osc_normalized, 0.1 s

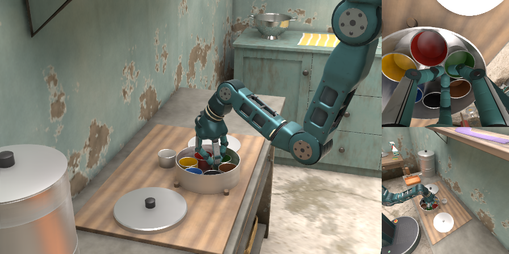R 466 -16 61, -7 -7 -99, -95 -30 9, 8, tips 0 -11 151, 13 7 152, -10 5 151. Base. Camera -213 1035 758, 53 -73 -42, -81 -59 -1

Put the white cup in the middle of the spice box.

[0.039, 0.011, 0.071, 0.000, 0.000, 0.000, 0.83, 0.000, 0.000, 0.000, 0.000, 0.000, 0.000, 0.000, 0.000, 0.000, 0.000, 0.000, 0.000]
